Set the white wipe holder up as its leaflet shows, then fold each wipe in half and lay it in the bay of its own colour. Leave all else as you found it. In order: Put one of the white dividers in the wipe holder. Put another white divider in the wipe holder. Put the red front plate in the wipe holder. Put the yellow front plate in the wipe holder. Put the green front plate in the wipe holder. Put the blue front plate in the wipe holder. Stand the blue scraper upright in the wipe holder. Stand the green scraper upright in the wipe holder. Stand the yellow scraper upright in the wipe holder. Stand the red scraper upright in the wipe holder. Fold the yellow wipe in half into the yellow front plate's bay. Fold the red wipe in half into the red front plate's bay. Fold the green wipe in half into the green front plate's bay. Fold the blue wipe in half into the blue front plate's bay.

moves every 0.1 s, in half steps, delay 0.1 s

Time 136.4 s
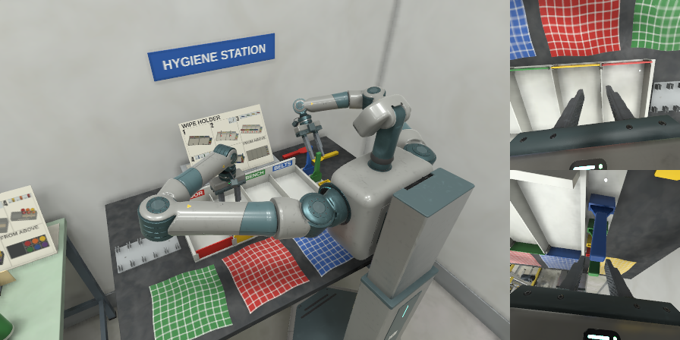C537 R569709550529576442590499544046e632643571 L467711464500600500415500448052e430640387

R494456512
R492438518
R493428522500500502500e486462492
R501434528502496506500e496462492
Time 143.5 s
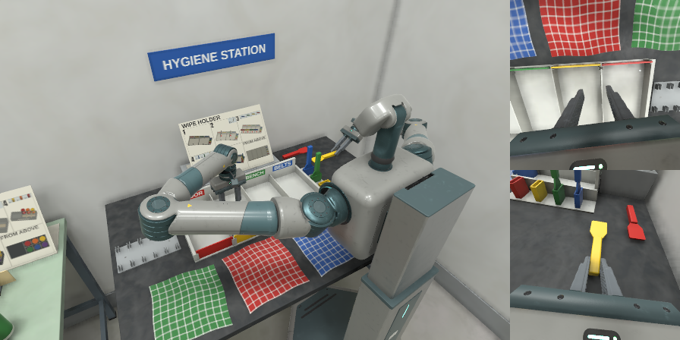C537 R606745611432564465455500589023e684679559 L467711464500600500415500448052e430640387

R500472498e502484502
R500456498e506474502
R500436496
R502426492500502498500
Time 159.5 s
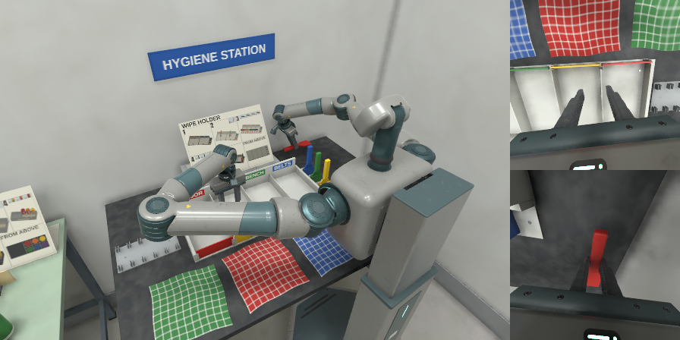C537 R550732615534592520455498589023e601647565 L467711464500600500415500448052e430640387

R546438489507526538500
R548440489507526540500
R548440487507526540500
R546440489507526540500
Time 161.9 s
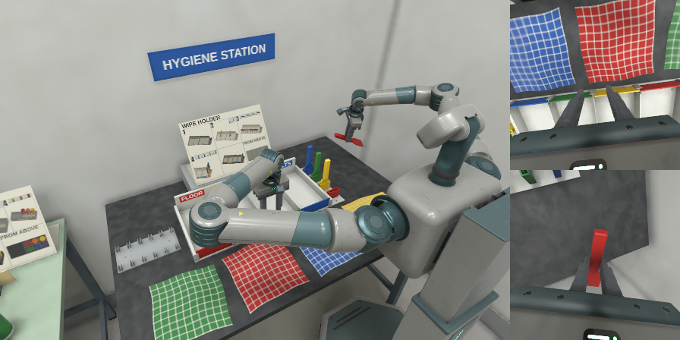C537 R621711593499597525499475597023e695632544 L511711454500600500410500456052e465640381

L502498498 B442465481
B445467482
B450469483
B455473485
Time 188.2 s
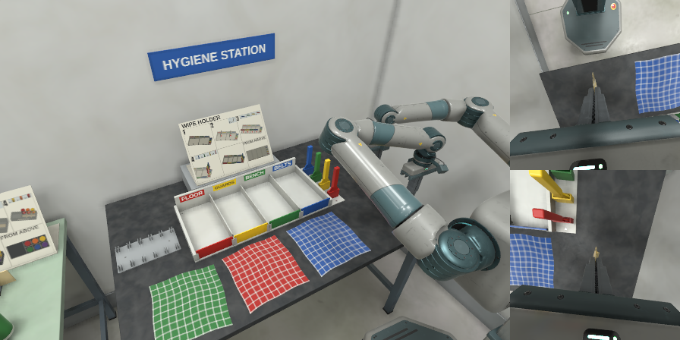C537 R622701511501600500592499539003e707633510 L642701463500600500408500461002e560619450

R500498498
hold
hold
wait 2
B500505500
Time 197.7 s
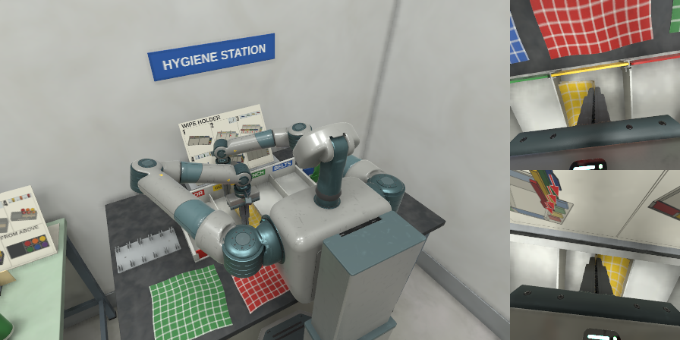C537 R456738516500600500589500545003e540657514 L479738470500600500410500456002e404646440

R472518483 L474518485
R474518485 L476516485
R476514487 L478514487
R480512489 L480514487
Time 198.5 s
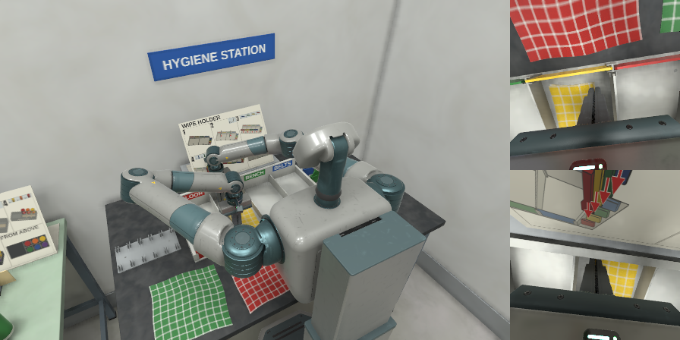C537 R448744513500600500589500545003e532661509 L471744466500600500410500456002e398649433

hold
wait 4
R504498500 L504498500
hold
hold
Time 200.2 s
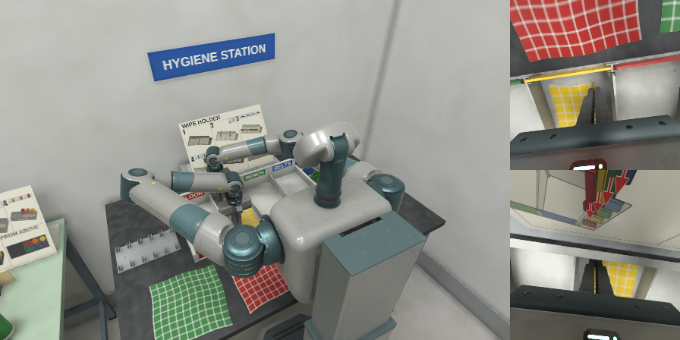C537 R448744513500600500590500545014e532661509 L471744466500600500410500456015e398649433

L502498498
hold
R504496500 L502496498
R502492500 L502494498
R500488498 L500488498
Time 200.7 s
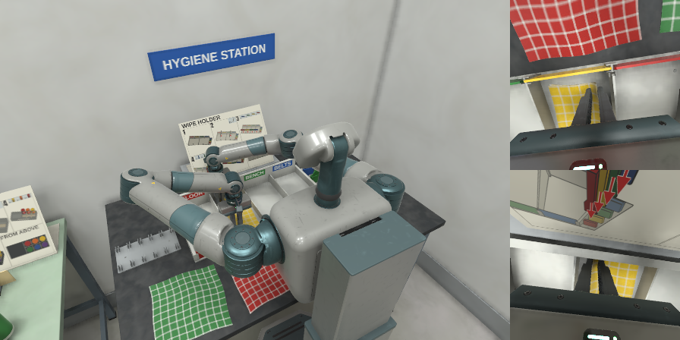C537 R448744513500600500589500545014e532661509 L471744466500600500410500456014e398649433

R500482496 L500482498
R498478496 L498478496
R498466496 L498468496
R498454496 L498456496
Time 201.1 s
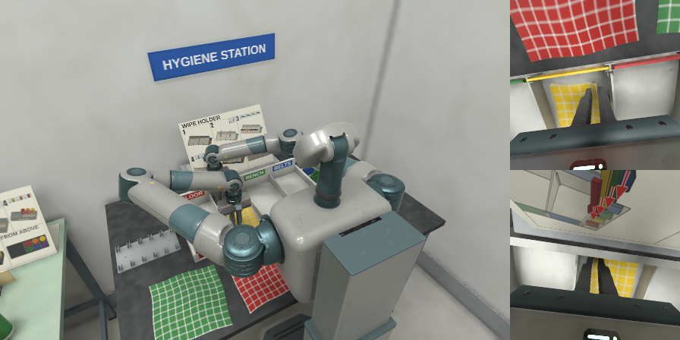C537 R447741512500600500589500545014e532660509 L470741466500600500410500456014e397648432

R500440498 L500440498
R502428498 L502428498e498450486
R504424498 L502424498e500448486
R504424498 L502426498e502450486
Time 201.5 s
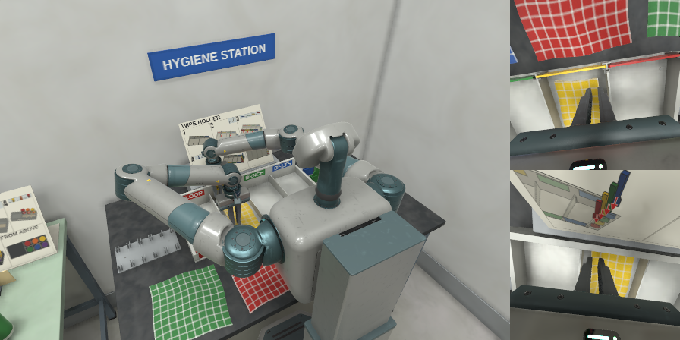C537 R447732512500600500589500545014e532655509 L470732466500600500410500456014e397643430

R504438498 L502440498
R502458500 L502460498
R502478500 L502476500
hold
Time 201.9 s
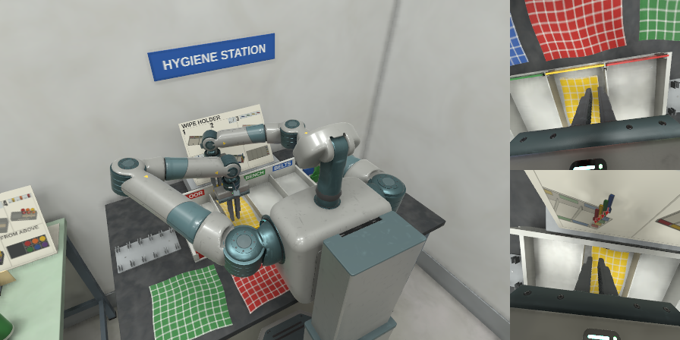C537 R447723512500600500590500545014e532650509 L470723466500600500410500456014e397636428

hold
R504496498
hold
hold
hold
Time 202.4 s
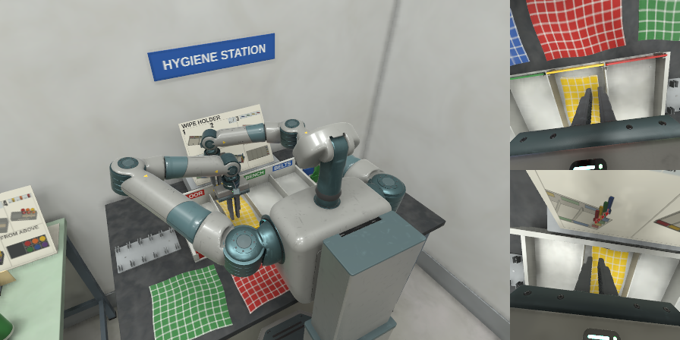C537 R447722512500600500589500545014e532649509 L470722466500600500410500456014e397635428

B494500500
B483499501
B470498501
B459498501
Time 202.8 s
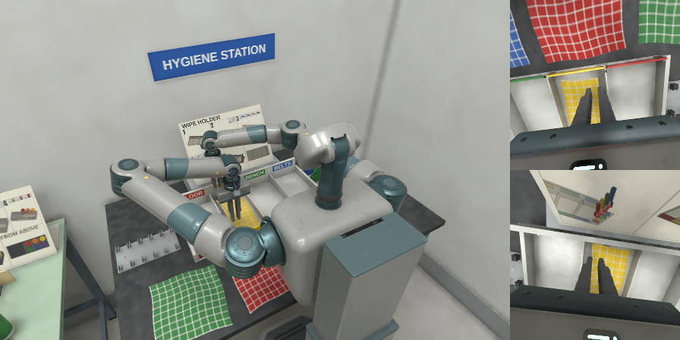C537 R448723509500600500589500545014e533649506 L471723463500600500410500456014e398635425

B450497502
B442496502
L502500500 B437496502
B434497502
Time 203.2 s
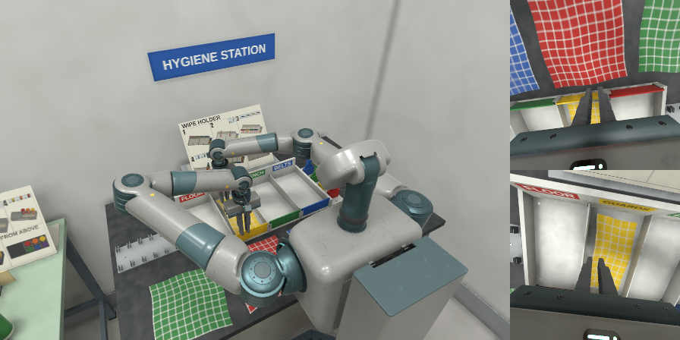C537 R459722488500600500589500545014e543649488 L482722442500600500410500455014e408635406

B434496502
B435496502
B439497502
B446497502
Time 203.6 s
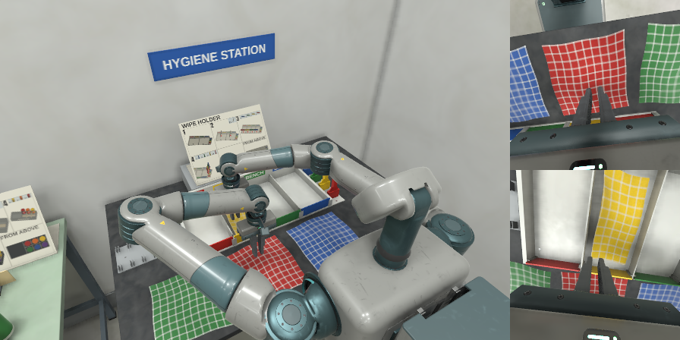C537 R471722463500600500589500546014e555649463 L495722417500600500411500455014e421635381

B455497502
B465498502
B477499501
B489499500
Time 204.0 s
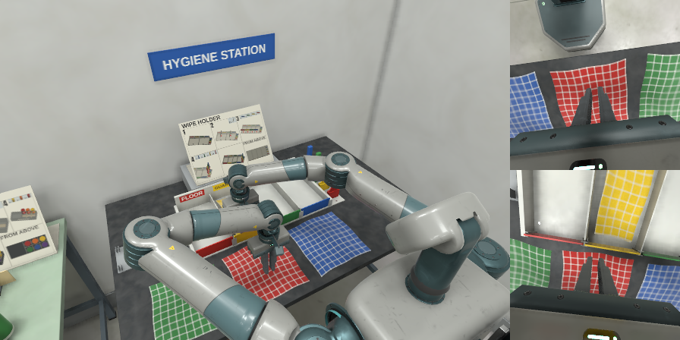C537 R479722446500600500589500546014e564649446 L503722401500600500411500454014e430635363

hold
hold
hold
hold
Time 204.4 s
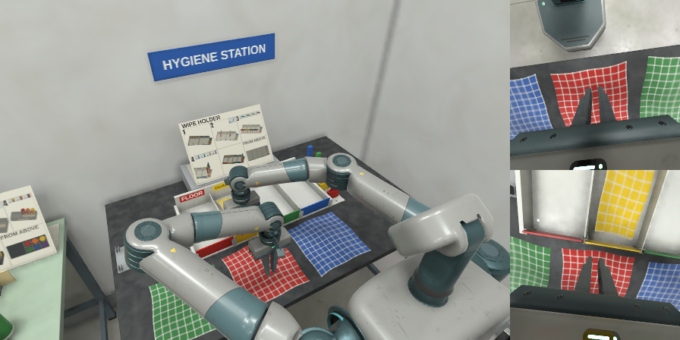C537 R480723446500600500589500546014e565649443 L503723400500600500411500454014e432635360

hold
hold
hold
hold
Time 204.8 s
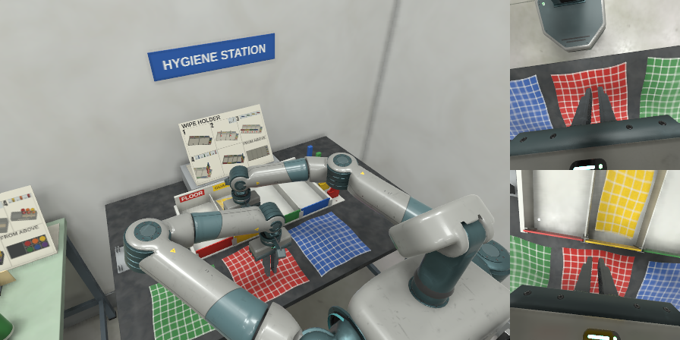C537 R480722445500600500589500546014e565649444 L504722399500600500411500454014e432635360

hold
hold
R504498498 L504500498
R504502498500500500508 L504504498500500500507
R508514498 L508514498
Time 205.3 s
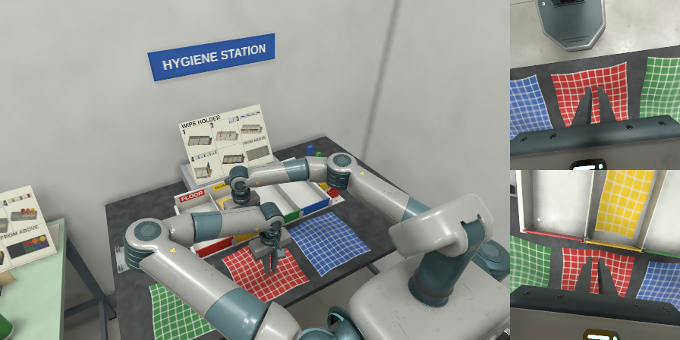C537 R480722445500600500589500546014e565649443 L504722399500600500411500454014e432635360

R512526496500500500516 L512526496500500500515
R518540496 L518538496
R520548493500500500509 L522548493500500500510
R524554493 L522554493500498500500
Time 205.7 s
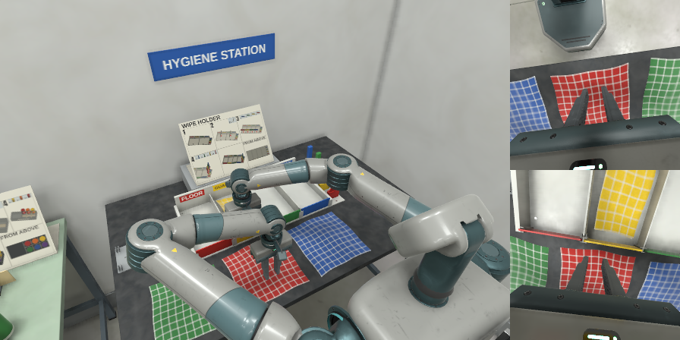C537 R481726445500600500589500546032e566651444 L505726399500600500411500454031e432637362

R524556491500500500507 L524556493500498500506
R520552493 L522552493
R518544494 L520546493e511530522
R514530496 L514530496
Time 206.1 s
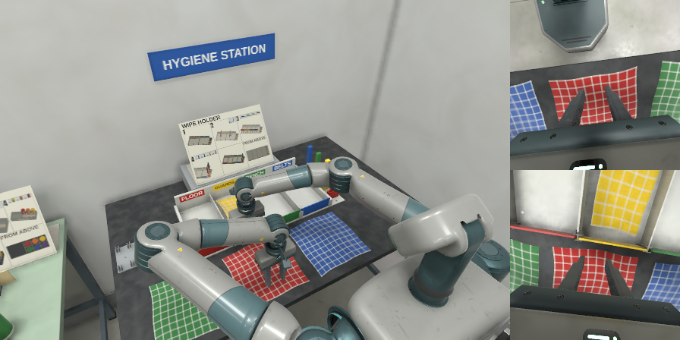C537 R484735444500600500589500546048e569656446 L508735398500600500411500454047e434644366

R510516496 L510518498
hold
R504502498
hold
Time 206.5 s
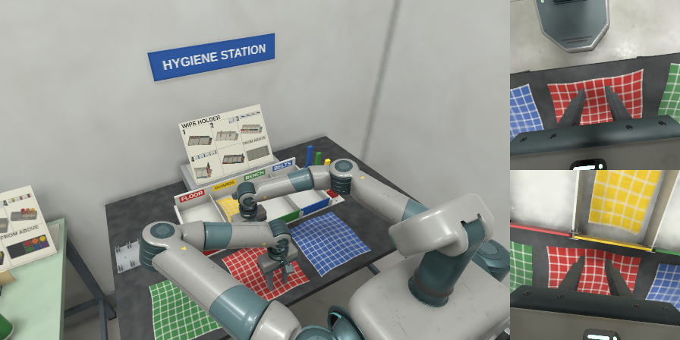C537 R486739444500600500589500546048e570658447 L510739398500600500411500454047e435646368

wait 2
L502500498
R502500498 L502502498
R502508500 L502508498
R502516500 L502516500
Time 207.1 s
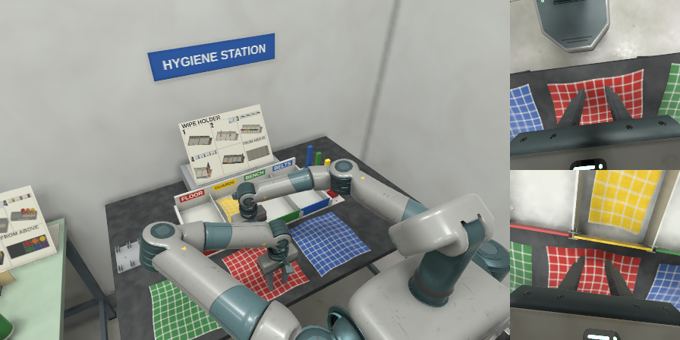C537 R486739444500600500589500546048e570658447 L510740398500600500411500454047e435646368

R502524500500498502500 L502524500
R502528500 L502530500
R502528500 L502530498
R502524500 L502524498
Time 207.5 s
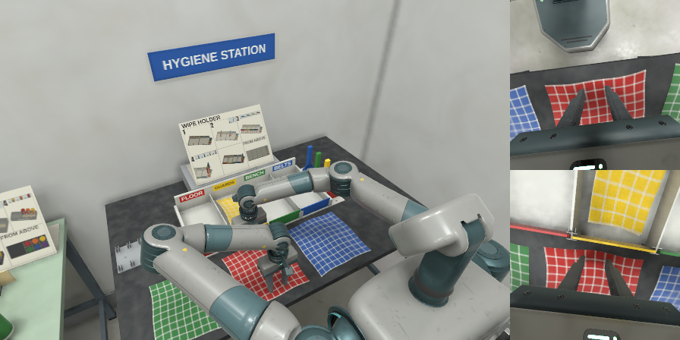C537 R486743444500600500588500547048e570660447 L510743398500600500411500454047e435649369

R504518498 L502518498
R504514498 L502512500
L502508500
hold
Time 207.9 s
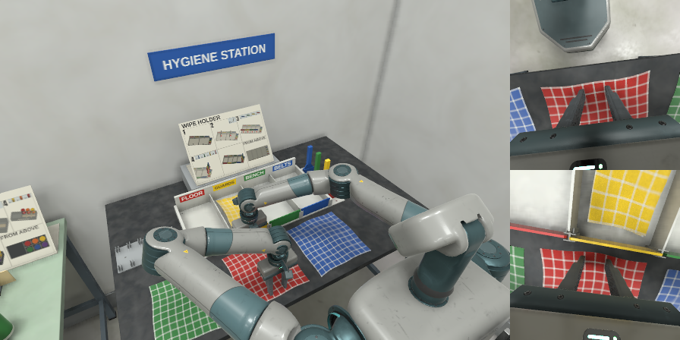C537 R486747444500600500588500547048e570662447 L509747398500600500411500454047e435652369

hold
hold
R502502498500500500496 L502502500500500502496
hold
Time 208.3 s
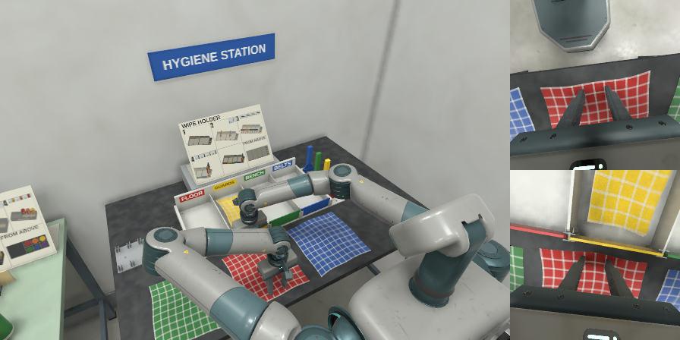C537 R486747444499600500588500547048e570663447 L509747398500600500411500454047e435652369

R502502498500500500497
hold
R502502498500500500496 L502502498500500500494
hold
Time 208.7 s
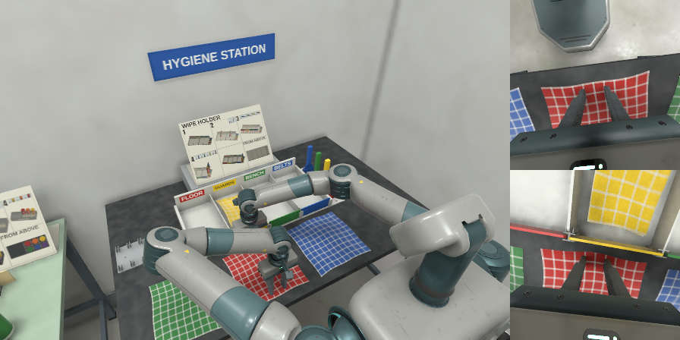C537 R486747444500600500588500547041e569663447 L510747398500600500411500454043e435652369

hold
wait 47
R502502500500500500494 L502502498500500500494
hold
L502502498500500500497
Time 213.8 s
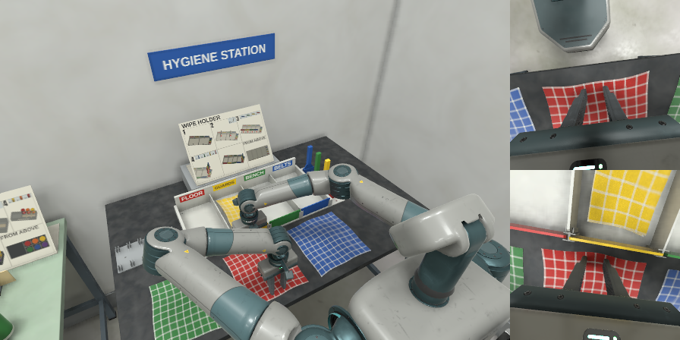C537 R486747444500600500588500547033e569663447 L510747398500600500411500454031e435652369

R502502498500500500497
hold
hold
R502502498500500500496 L502502498500500500496
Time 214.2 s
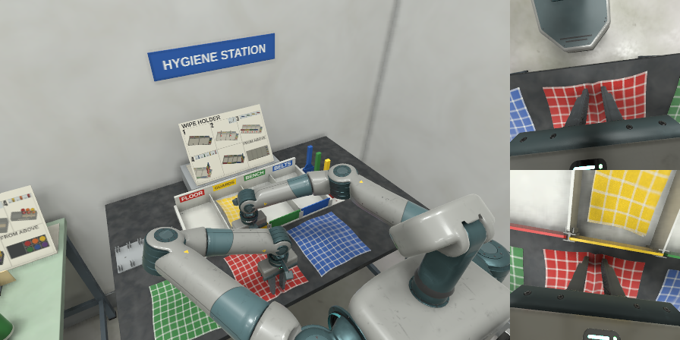C537 R486747444500600500588500547029e569663447 L510747398500600500411500454029e435652369

hold
hold
hold
R504502500500500500494 L502502498500500500494
hold
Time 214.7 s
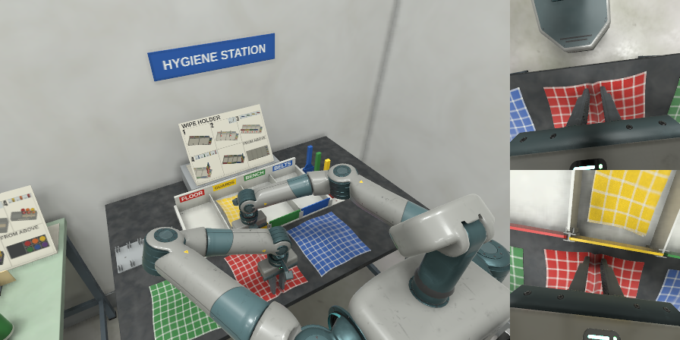C537 R485747444500600501588500547025e569663447 L510747398500600500411500454025e435652369

R504502500500500500497 L502502498500500500497
L502502498500500502490
R504502500500500500496 L502502500500500502496
hold
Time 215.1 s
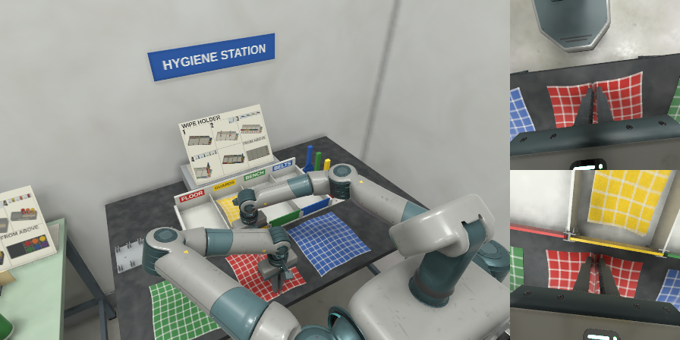C537 R486747444500600501588500547017e569663447 L509747398500600500411500453009e435652369

L502502500500500500500
hold
R502502498500500500495 L502502498500500500496
hold
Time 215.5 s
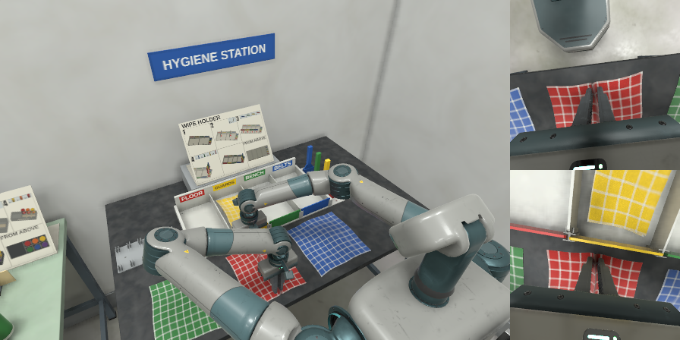C537 R486747444500600501588500547013e569663447 L509747398500600500411500454012e435652369

L502502498500500500497
hold
L502502498500500500505
hold
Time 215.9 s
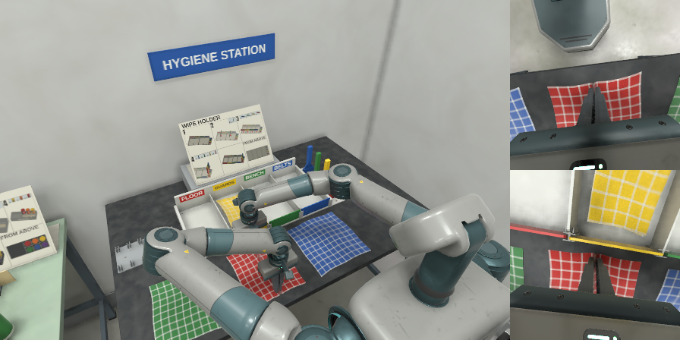C537 R486747444500600501588500547007e569663447 L510747398500600500411500454002e435652369

hold
hold
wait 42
R502502500498500500495 L502502498500500500495
hold
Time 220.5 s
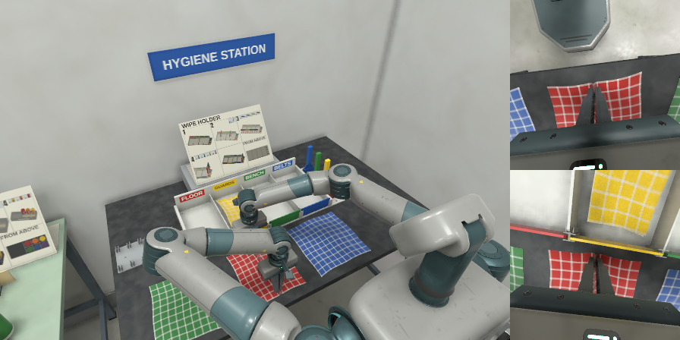C537 R486747444500600501588500547007e569663447 L510747398500600500411500454005e435652369

hold
R504502500500500500500
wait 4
R502500500 L502500498
R502496498 L502496498
R504484498 L502484498
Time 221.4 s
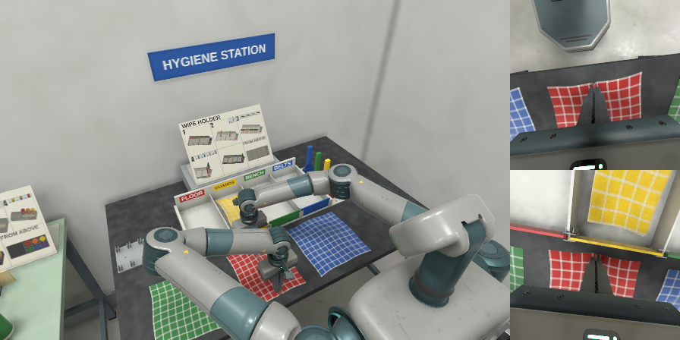C537 R486747444500600500588500547002e569663447 L510747398500600500411500453002e435652369

R504468498 L502468498
R504452500 L502454498
R504442498 L502444498
R502440500 L502442498e500456492
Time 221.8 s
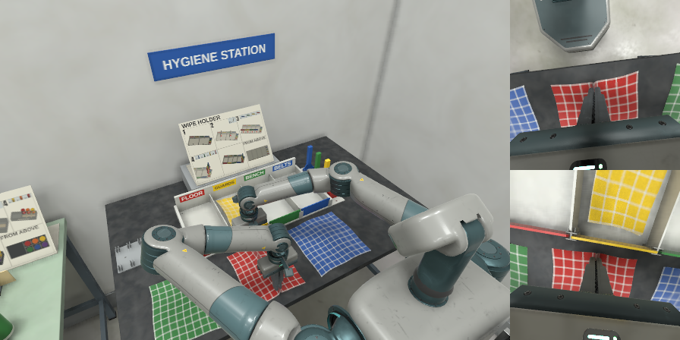C537 R486742444500600500588500547002e570660447 L509742398500600500411500454002e435650369

R502438500 L502440500
R502440498 L504440500
R504438498 L504438498
R502438498 L504438498
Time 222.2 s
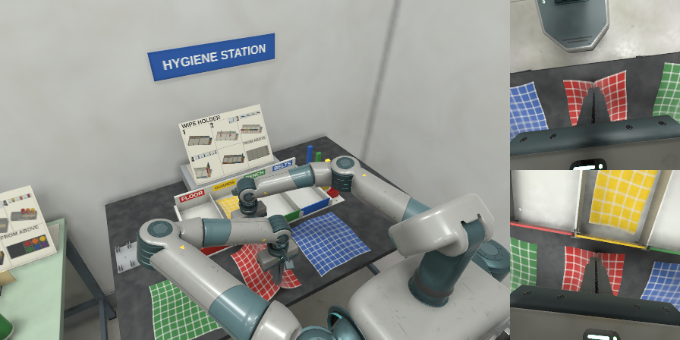C537 R486733444500600500588500547002e570655447 L509733398500600500411500453002e435642367

R504436500 L504438498
R502434500 L502436500
R504434500 L502434500e502456486
R504430500 L502432500e504452484
